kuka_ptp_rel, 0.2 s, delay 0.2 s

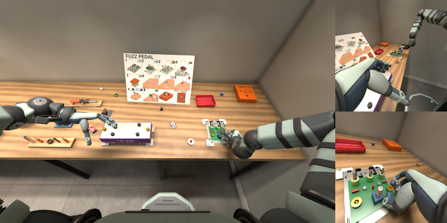R joints 117 45 16 126 27 57 33, 455 -312 19, 41 28 -87, 57 -82 0, 10, tips 12 26 89, 16 58 92, 6 38 53, -8 35 47. L joints 154 43 -19 111 -39 -58 -35, 354 239 225, -56 -51 -66, -67 75 -1, 81, tips 13 10 103, 18 -89 104, 3 -89 105, -11 -90 102. Torso joints 738. Base. Head 0 52. Camera 129 0 644, 62 0 -78, 0 -100 0

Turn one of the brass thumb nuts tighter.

R: PTP_REL {A1 3.27, A2 1.88, A3 -8.76, A4 -0.39, A5 -19.66, A6 -3.35, A7 -20.18}
R: GRIP(11.4)
R: SET_middle({middle_x 0.0, middle_y -0.7, middle_z 3.3})
R: SET_ring({ring_x 0.0, ring_y 0.8, ring_z 3.3})
L: PTP_REL {A1 0.08, A2 -0.05, A3 -0.06, A4 0.10, A5 0.01, A6 0.04, A7 -0.03}
